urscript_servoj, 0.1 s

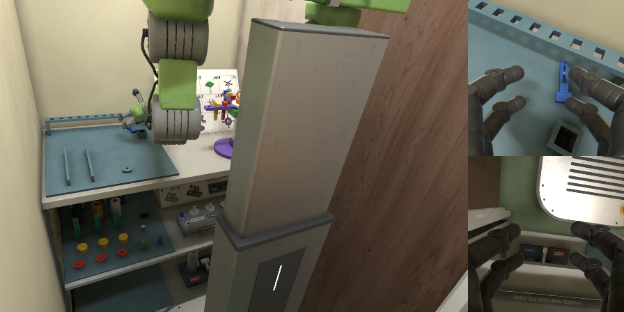R joints -4 -11 -12 84 155 88 58, 215 -186 610, -21 0 -98, -17 99 3, 50, tips 18 -33 147, 18 33 147, -18 33 147, -18 -33 147. L joints -13 -9 54 46 126 62 -54, 674 190 922, 71 34 -62, 45 -89 2, 44, tips 19 30 147, 18 -30 146, -18 -30 147, -18 30 147. Torso joints 781. Base. Camera -535 404 1469, 74 -46 -49, -46 -88 13
servoj([-0.0680, -0.1964, -0.2011, 1.4728, 2.7067, 1.5272, 1.0155]) # right
rq_move(154) # right
set_thumb([0.018, -0.033, 0.147]) # right
set_index([0.018, 0.033, 0.147]) # right
set_middle([-0.018, 0.033, 0.147]) # right
set_ring([-0.018, -0.033, 0.147]) # right
servoj([-0.2196, -0.1570, 0.9469, 0.7992, 2.1919, 1.0735, -0.9378]) # left
rq_move(166) # left
set_thumb([0.019, 0.030, 0.147]) # left
set_index([0.018, -0.030, 0.146]) # left
set_middle([-0.018, -0.030, 0.147]) # left
set_ring([-0.018, 0.030, 0.147]) # left
set_torso([0.781])
set_base([0.000, 0.000, 0.0000])

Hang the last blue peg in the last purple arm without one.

servoj([-0.0684, -0.1977, -0.2010, 1.4739, 2.7071, 1.5269, 1.0159]) # right
set_ring([-0.018, -0.034, 0.147]) # right
servoj([-0.2443, -0.1058, 0.8710, 0.7745, 2.1440, 0.9733, -0.8649]) # left
rq_move(165) # left
set_thumb([0.019, 0.030, 0.146]) # left
set_base([0.000, 0.000, 0.0001])
